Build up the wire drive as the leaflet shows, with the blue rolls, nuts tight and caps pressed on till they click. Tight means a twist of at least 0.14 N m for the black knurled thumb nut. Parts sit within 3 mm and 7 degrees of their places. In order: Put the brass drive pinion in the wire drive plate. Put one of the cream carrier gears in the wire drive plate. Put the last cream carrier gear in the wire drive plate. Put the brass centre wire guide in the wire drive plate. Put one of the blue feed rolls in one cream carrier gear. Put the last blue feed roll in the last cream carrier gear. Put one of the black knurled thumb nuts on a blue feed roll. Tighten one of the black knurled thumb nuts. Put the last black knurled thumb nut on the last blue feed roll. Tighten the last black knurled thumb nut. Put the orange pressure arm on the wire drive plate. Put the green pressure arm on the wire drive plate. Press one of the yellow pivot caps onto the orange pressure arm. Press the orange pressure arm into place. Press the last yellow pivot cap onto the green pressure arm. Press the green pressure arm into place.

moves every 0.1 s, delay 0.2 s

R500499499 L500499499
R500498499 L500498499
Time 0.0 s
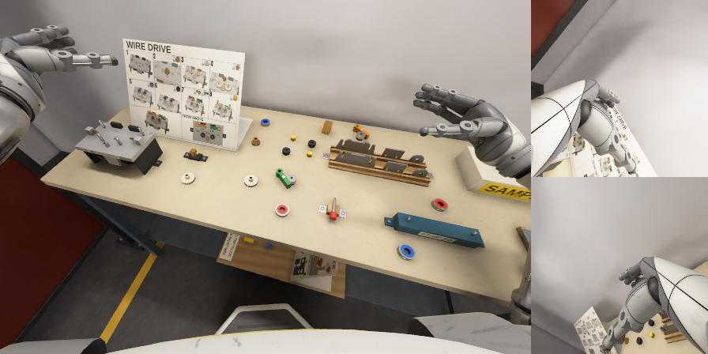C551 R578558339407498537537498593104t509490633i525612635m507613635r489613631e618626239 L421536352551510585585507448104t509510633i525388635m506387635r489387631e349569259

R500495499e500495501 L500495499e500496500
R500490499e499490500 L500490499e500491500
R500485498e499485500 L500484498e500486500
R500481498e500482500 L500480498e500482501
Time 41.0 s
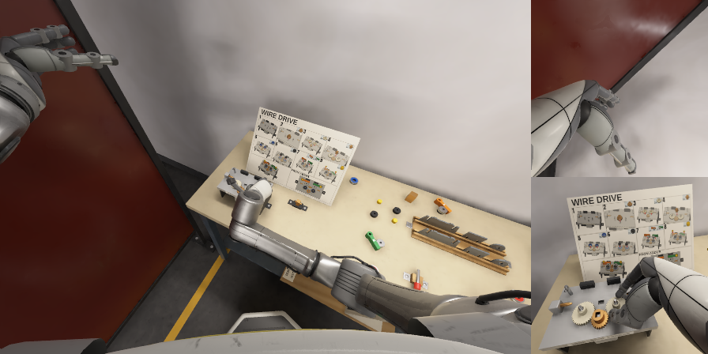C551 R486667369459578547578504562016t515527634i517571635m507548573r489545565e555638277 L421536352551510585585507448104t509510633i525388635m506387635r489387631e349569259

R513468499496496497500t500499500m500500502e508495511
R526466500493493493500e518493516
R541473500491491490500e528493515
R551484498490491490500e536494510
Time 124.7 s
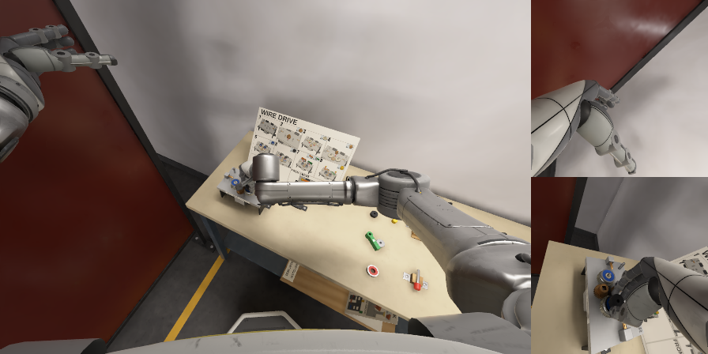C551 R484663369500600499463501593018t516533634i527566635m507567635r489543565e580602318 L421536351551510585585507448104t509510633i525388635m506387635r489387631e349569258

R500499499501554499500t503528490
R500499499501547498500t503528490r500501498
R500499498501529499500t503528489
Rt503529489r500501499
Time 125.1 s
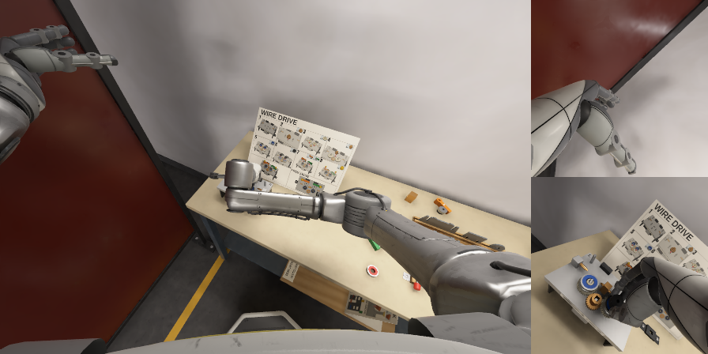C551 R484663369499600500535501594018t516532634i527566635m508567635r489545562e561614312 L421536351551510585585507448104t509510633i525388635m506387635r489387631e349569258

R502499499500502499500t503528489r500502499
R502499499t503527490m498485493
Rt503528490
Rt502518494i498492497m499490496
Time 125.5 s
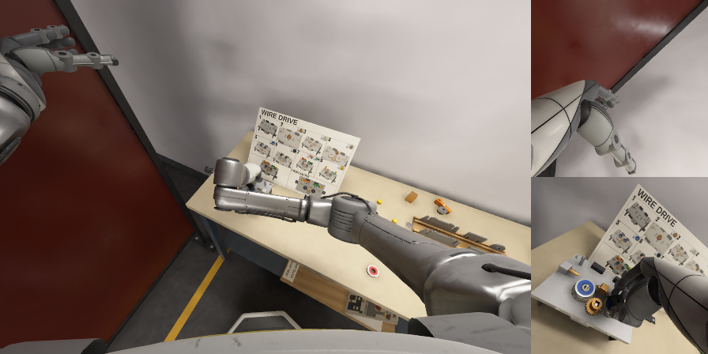C551 R484663369500600500550500587018t516533634i527566635m507568636r489547560e553616310 L421536351551510585585507448104t509510633i525388635m506387635r489387631e349569258

R502498499t500504499i499498499m501498499r500499500
R502497499t500499500i500501500m501501500
Rm501501500
R501496499500493500500t500500499i500501500m501501500e508495506
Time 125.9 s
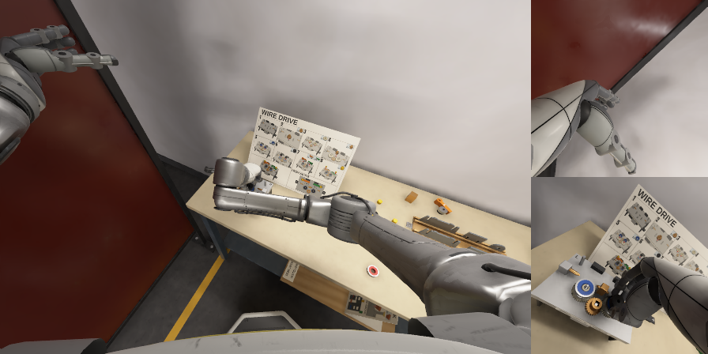C551 R484663369501600500550500587020t515532634i527567635m507568636r489547560e553616310 L421536351551510585585507448104t509510633i525388635m506387635r489387631e350569258

R501497499500472500500t500500499m501501500e531490511
R501498499500453501500t500497500i500503500m500504500
R502499499500443501500t499496500i499505500m500505500r500499504e558477515
R502499499499441501500m499503500r500497507
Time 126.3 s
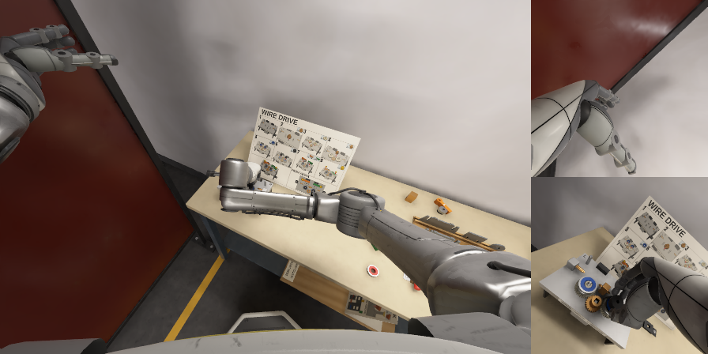C551 R485663369501600500527500596023t515530634i527568635m508570636r489546560e558614312 L421536351551510585585507448104t509510633i525388635m506387635r489387631e350569258

R502498499499441501500t500499500r500497507e547463518
R500498498499441501500t500501500r500499506
R500498498499440502500r500500504e523443528
R500498499498444502500
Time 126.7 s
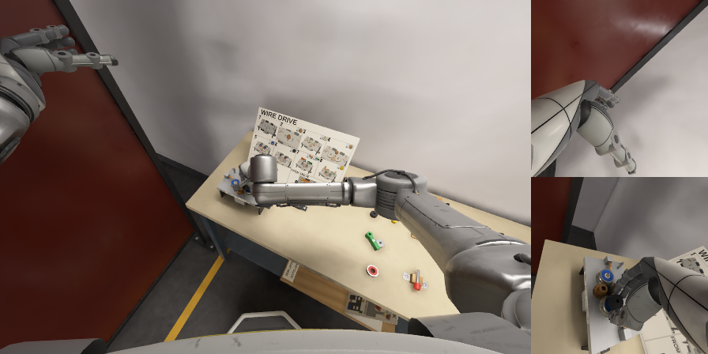C551 R484663369502600500448501585031t515527634i526573635m507574636r489543567e579603318 L421536351551510585585507448104t509510633i525388635m506387635r489387631e349569258

R502497501499455502500r500500502
R502497501499465502500e481442526
R502498501499470501500e476458519
R501497501499470500500m500502500e477483510
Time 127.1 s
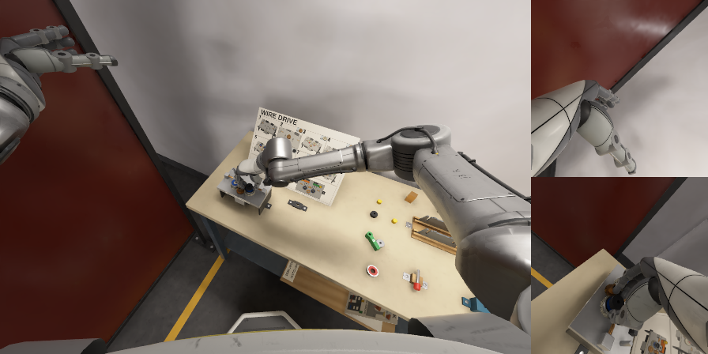C551 R484663369501600501404501530029t515527634i526573635m507572635r489543571e583579330 L421536351551510585585507448104t509510633i525388635m506387635r489387631e349569258

R500497498499466500500e482516499
R500497497499462500500m500500499e480533494
R500498497499459500500m500499500
R500498498499452500500
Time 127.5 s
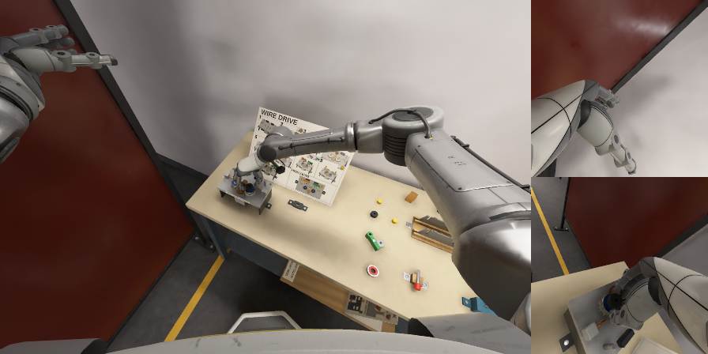C551 R485663370501600501401501485030t515527634i526573635m507574635r489543571e576572334 L421536351551510585585507448104t509510633i525388635m506387635r489387631e349569258

R499498497498452500500
R498498497498469500500
R499498497499488499500
hold
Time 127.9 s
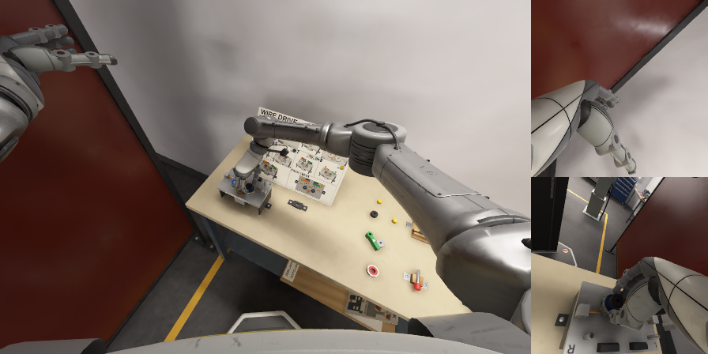C551 R484662369500600501425500434029t515527634i526573635m507573635r489543571e560580333 L421535351551510585585507448104t509510633i525388635m506387635r489387631e349569258

hold
hold
hold
R500498500
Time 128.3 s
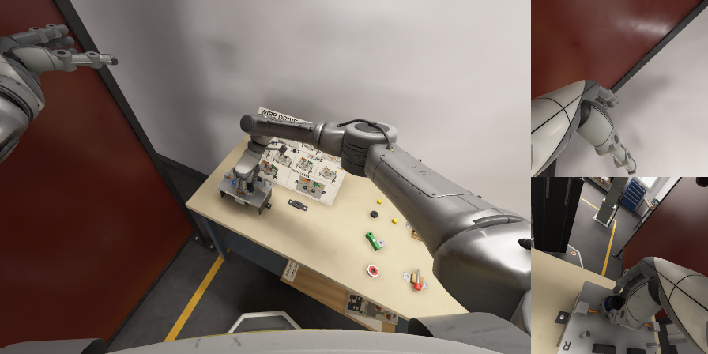C551 R484662369500600500432500426029t515527634i526573635m507573635r489543571e556580333 L421535351551510585585507448104t509510633i525388635m506387635r489387631e349569258

hold
hold
hold
R501500499t500501500i500498500m500498500
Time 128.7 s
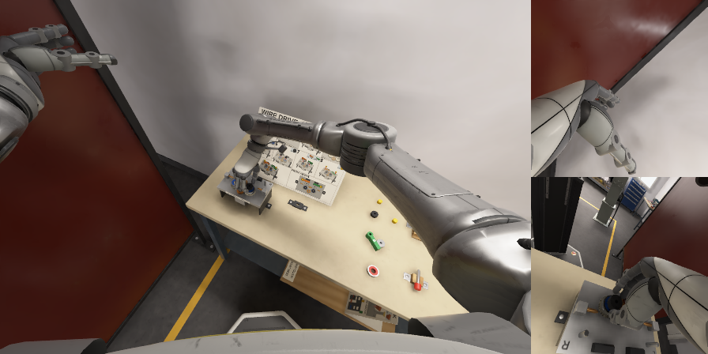C551 R484662369501600500432500427029t515527634i526573635m507573635r489543571e556580333 L421536351551510585585507448104t509510633i525388635m506387635r489387631e350569258

R500502498t501504500i500495500m500495500
Rm500495500
Ri500495500m500495500
Rt500498500i500495500m500495500
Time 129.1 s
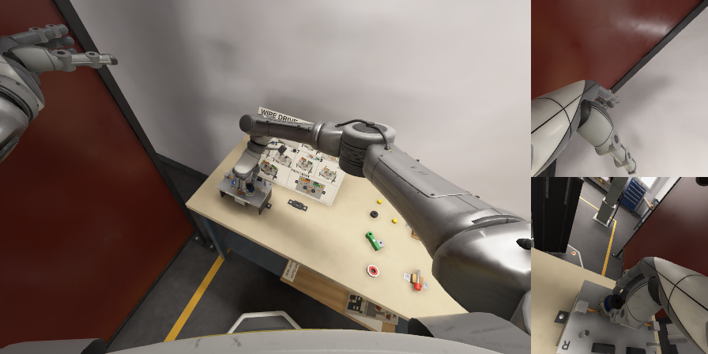C551 R484663369501600500432500427024t515530634i526570635m507570635r489543571e555580333 L421535351551510585585507448104t509510633i525388635m506387635r489387631e349569258

R501499499500504501500i499500500m500495500
R502499499501523500500t500505499i499498499m500498499e526498501
R503500500501543500500t501516496i498493497m500494496r500500497
R503499499501549501500t503526492i498487496m499490494e552491499
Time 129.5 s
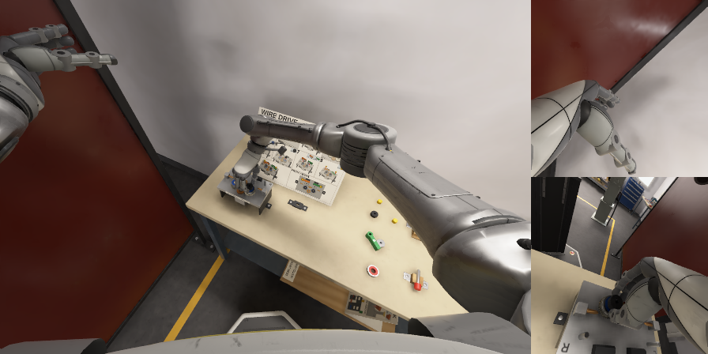C551 R484663369500600500428500430022t515528634i526568636m507565636r489543571e556580333 L421536351551510585585507448104t509510633i525388635m506387635r489387631e350569258

R503499498500545501500t502527491i498485495m499488494r500500497
R501498498500537502500t502526491r500500497
R500498498500523502500t502525491m500486494r500500497
Rt502525491r500500497
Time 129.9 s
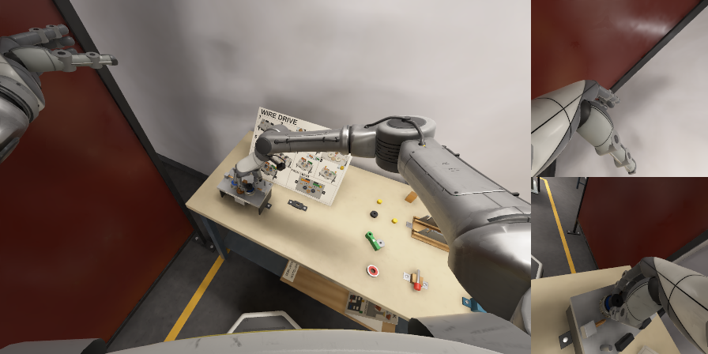C551 R484663370502600500401502486017t516533634i527567635m506566635r489543568e573576333 L421535351551510585585507448104t509510633i525388635m506387635r489387631e349569258

Rt502525491m500488495r500501497
Rt502526490r500501497
R501498498501504500500t502526490r500501497
R501499498500517500500t502526490e510513493
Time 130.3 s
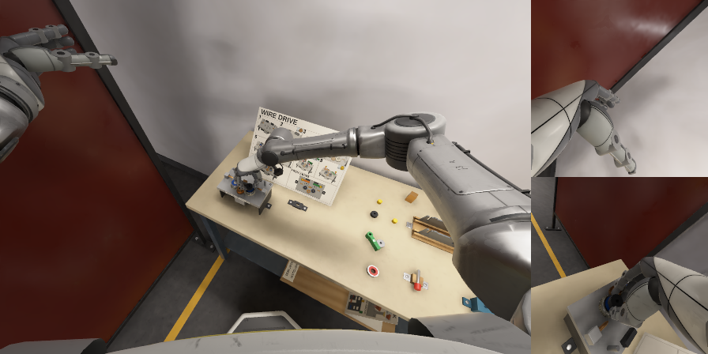C551 R484663369501600500400501499017t516532634i527566635m507565635r489544564e578574332 L421536351551510585585507448104t509510633i525388635m506387635r489387631e349569258

R500499498500529500500t502525491r500501498
R500498497500524501500t502526491
R500498496501512501500t502526491r500502499
R500499497501503501500t502526490
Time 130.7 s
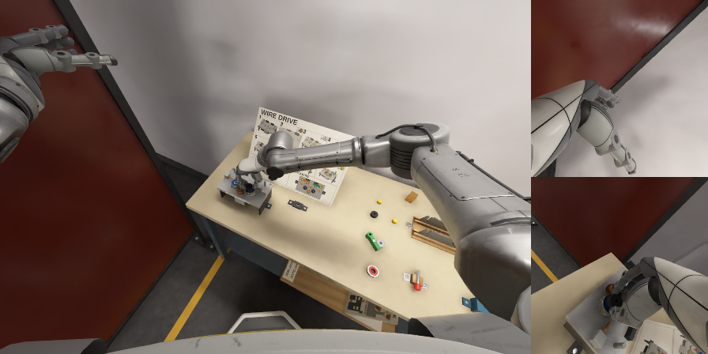C551 R484663370501600499403502525017t516532634i527567635m507564635r489545561e582579330 L421536351551510585585507448104t509510633i525388635m506387635r489387631e349569257

Rt502526490
Rt502526490
R500498498t502521493i497489496m500490495
Rt501508498i499496499m500496499
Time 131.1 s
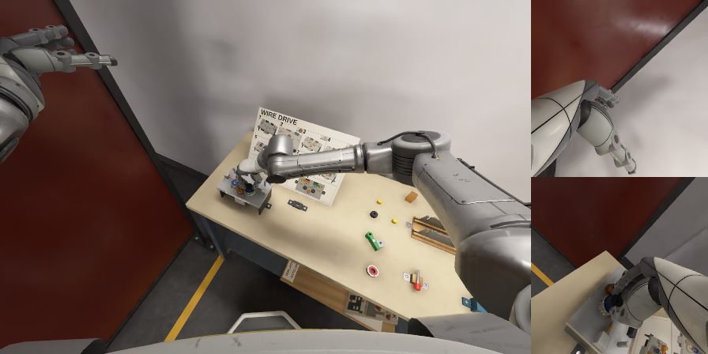C551 R484663369500600500404500529017t516532634i527566635m507565635r489547560e584582328 L421536351551510585585507448104t509510633i525388635m506387635r489387631e349569258

R500497498t500499500i500501500m499500500
R500496498m500501500
R500496498i500501500
R501494498t500500499i500501500m500501500
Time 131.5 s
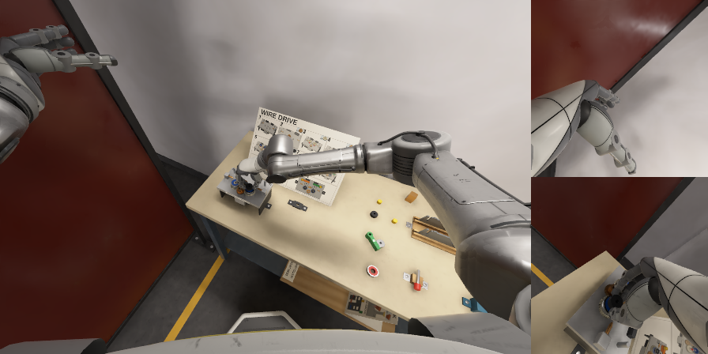C551 R484663369500600500404500529020t515530634i527567635m506566635r489547560e584582328 L421536351551510585585507448104t509510633i525388635m506387635r489387631e349569258

R501493498t500499500i500503500m500502500
R501490499t499495500i500507500m500508500r500499503
R501488499t499494500i500508500m500510499r500498506
R501490499t499497500i499506500m500507500r500497507
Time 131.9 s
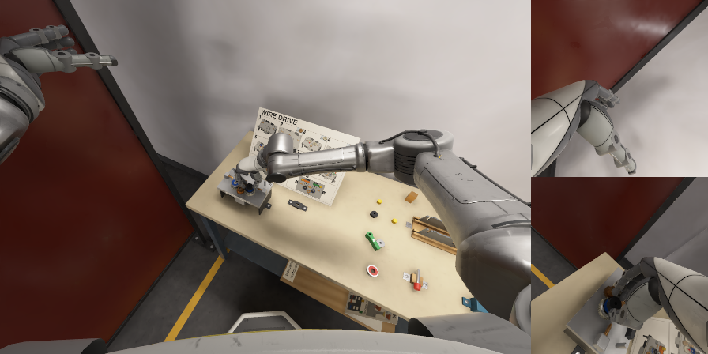C551 R484661369500600500404500529024t515529634i527569635m507568635r489547561e584581329 L421536351551510585585507448104t509510633i525388635m506387635r489387631e349569258

R501496499r500498507
R501499499
Rr500500503
hold
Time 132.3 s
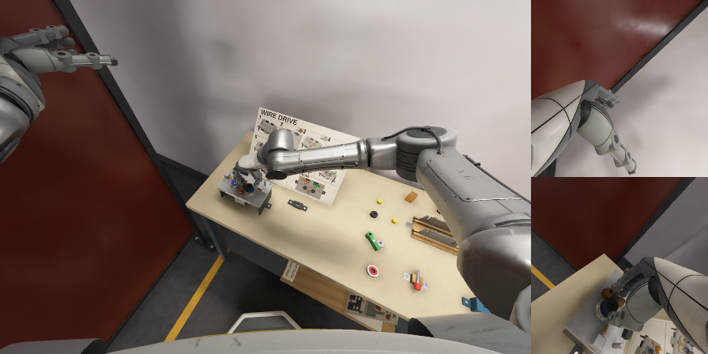C551 R484658369500600500404500529036t514524634i526577635m507577635r489543569e585580329 L421536351551510585585507448104t509510633i525388635m506387635r489387631e349569258

Re500515494
Re501530487
Re499537483
Re496537482
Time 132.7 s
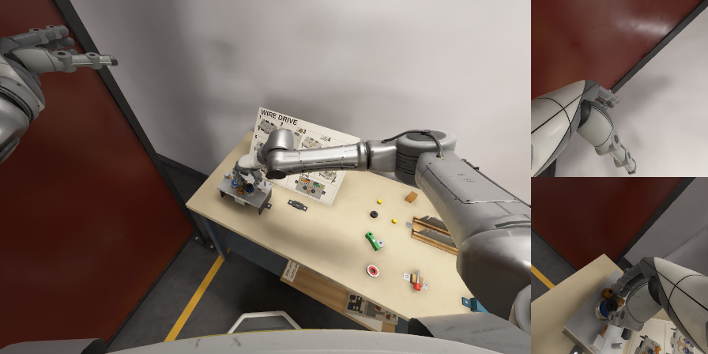C551 R484658369500600500404500529036t514525634i526577635m507577635r489544571e585581328 L421536351551510585585507448104t509510633i525388635m506387635r489387631e349569258

Re493538481
Re490538480
Re489530483
hold
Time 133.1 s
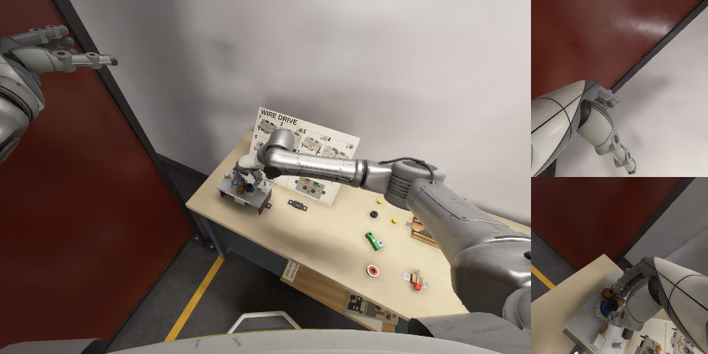C551 R484658369500600500404500529036t514525634i526577635m507577635r489544571e585596321 L421536351551510585585507448104t509510633i525388635m506387635r489387631e349569258

hold
R502498498500501500500t500499500i500501500m500501500
R509493495500505500500t499496500i500504500m500504500
R519487491500510500500t499492500i500508500m500508500
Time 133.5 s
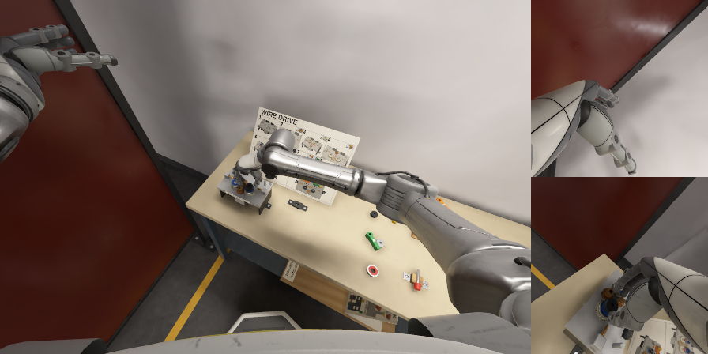C551 R484658369500600500404500529036t514525634i526577635m507577635r489544571e582604316 L421536351551510585585507448104t509510633i525388635m506387635r489387631e349569258

R534488485500512500500t498490500i500510500m500510500
R545493480500513500500
R553500479500513500500
R556502479500512500500
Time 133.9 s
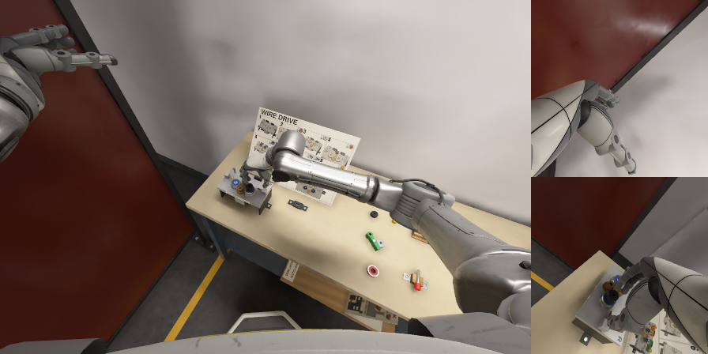C551 R494654365500600500409500542054t513516634i526586635m507586635r489544571e590606312 L421536351551510585585507448104t509510633i525388635m506387635r489387631e349569258

R556504481500512500500
R556505482500512500500
R557507483499512499500
R558507484499512499500
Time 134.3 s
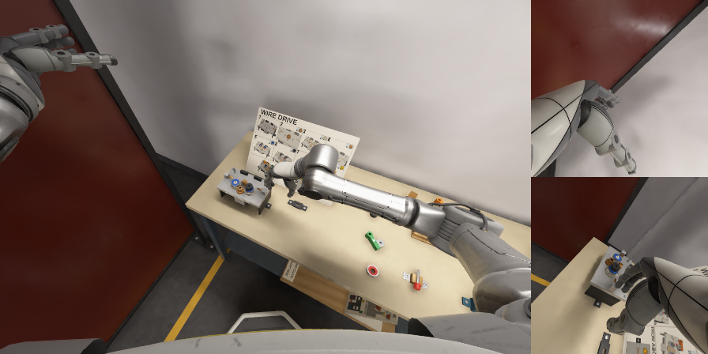C551 R513654358500600501417499556058t513514634i526588635m507588635r489544571e608609297 L421536351551510585585507448104t509510633i525388635m506387635r489387631e349569258

R558507486500513500500
R558508488500513500500
R558509489500513499500
R558509491500512499500
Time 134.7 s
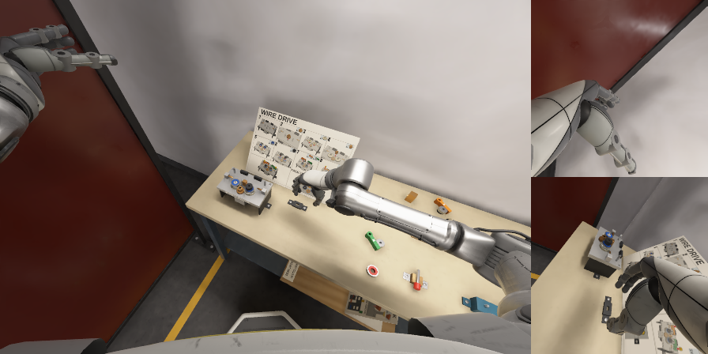C551 R539658352499600501430499572058t513514634i526588635m507588635r489544571e624608280 L421536352551510585585507448104t509510633i525388635m506387635r489387631e349569258

R558509493500512500500
R558510495500512500500
R557511496500513500500
R557511498500513499500
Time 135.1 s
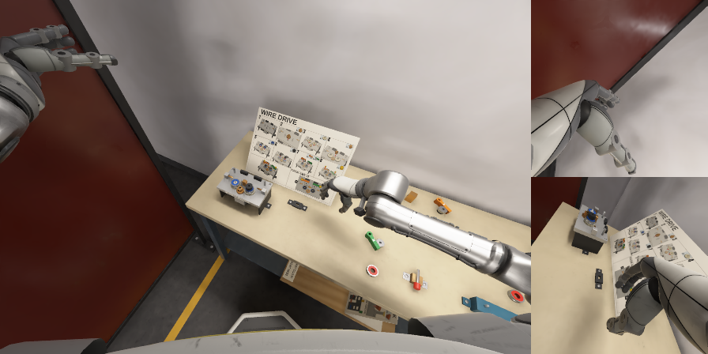C551 R563661349499600500444499583058t513514634i526588635m507588635r489544571e635602265 L421536352551510585585507448104t509510633i525388635m506387635r489387631e349569258

R557512500500513499500
R556514503500512499500
R554517506500512500500
R552519509500513500500
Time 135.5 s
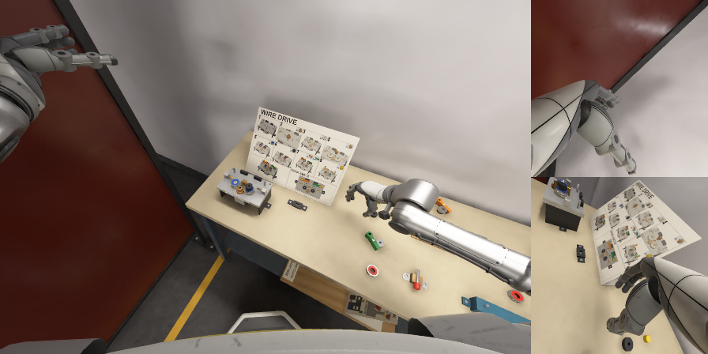C551 R586666349500600500460500592058t513514634i526588635m507588635r489544571e641597253 L421536352551510585585507448104t509510633i525388635m506387635r489387631e349569259

R545521510500513499500
R535522509500513499500
R521521507501513499500
R511518504501512499500
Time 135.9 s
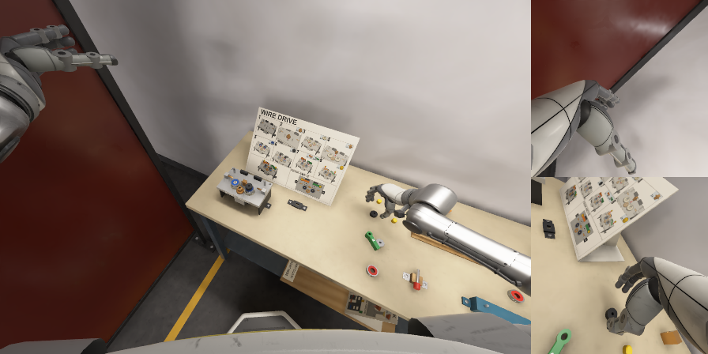C551 R606675352499600499477500597058t513514634i526588635m507588635r489544571e642597249 L421536352551510585585507448104t509510633i525388635m506387635r489387631e348569259

R503511501500507499500
hold
hold
hold
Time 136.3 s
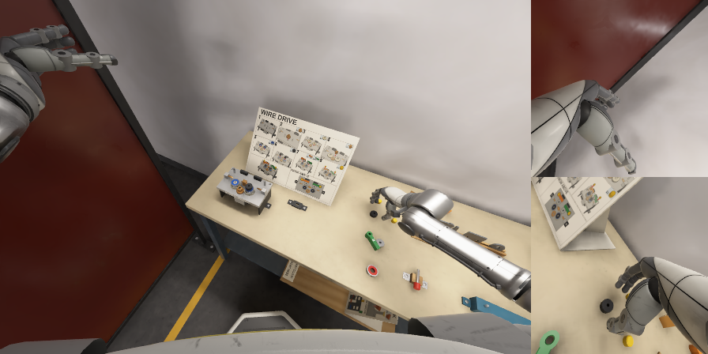C551 R611681354500600500490500599058t513514634i526588635m507588635r489544571e637604248 L421536352551510585585507448104t509510633i525388635m506387635r489387631e349569259

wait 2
R499499499
R499499500
R499499500
hold
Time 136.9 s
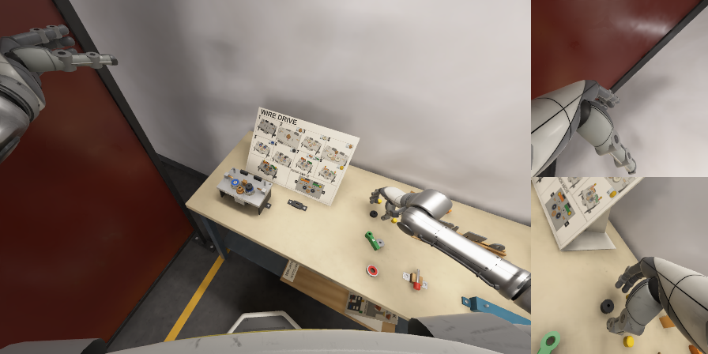C551 R610681354500600500490500599058t513514634i526588635m507588635r489544571e637605248 L421536352551510585585507448104t509510633i525388635m506387635r489387631e349569259

hold
R499505499t501505500i500496500m500496500
R499511499t501506500i500495500m500495500
R499514499i500495500m500495500
R500512499501501500500t501504500i500495500m500495500
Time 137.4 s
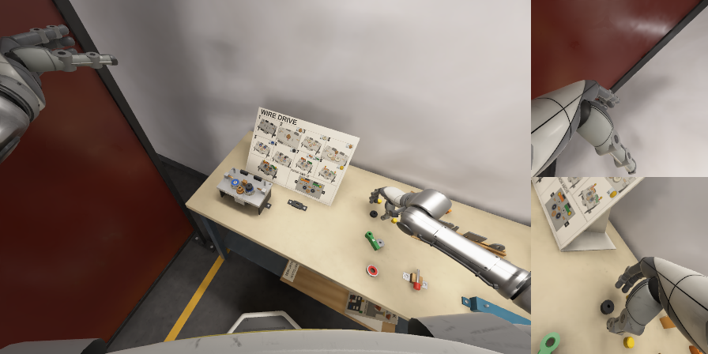C551 R610682355500600500489500599057t513514634i526587635m507587635r489544571e637605248 L421536352551510585585507448104t509510633i525388635m506387635r489387631e349569259

R499510499t501503500i500495500m500495500
R500508499t501503500i500495500m500495500
R500505499t501503500i500495500m500495500
Rt501503500i500495500m500495500
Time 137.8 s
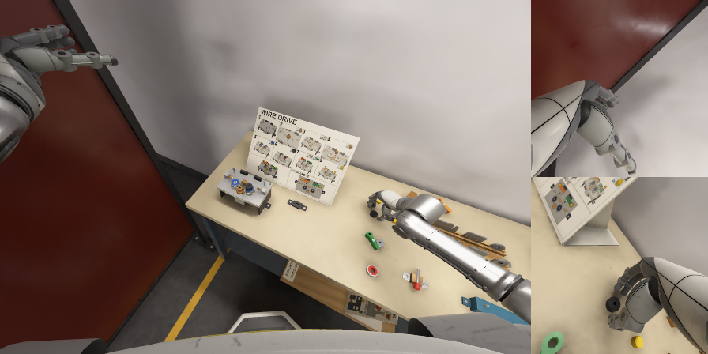C551 R610687354500600500490500600043t514521634i526580635m507580635r489544571e634609248 L421536352551510585585507448104t509510633i525388635m506387635r489387631e349569258

R500501499t501503500i500495500m500495500
R500502500t501503500i500495500m500495500
Rt501503500i500495500m500495500
Rt501504500i500495500m500495500
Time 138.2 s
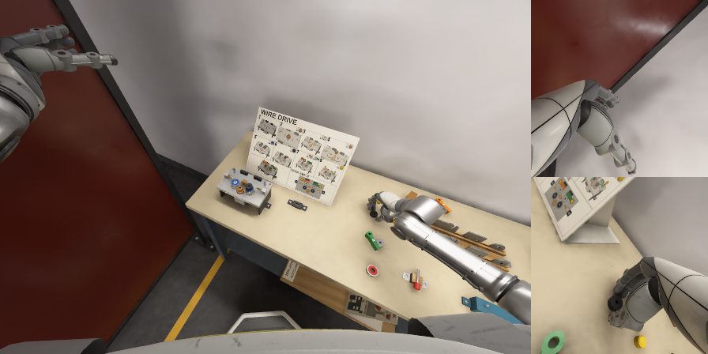C551 R610689354500600500490500600033t514524634i526574635m507574635r489544571e633610248 L421536352551510585585507448104t509510633i525388635m506387635r489387631e349569258

Ri500495500m500495500
Rt501504500i500495500m500495500
Rt501504500i500495500m500495500
Rt500499500i499500500m500497500
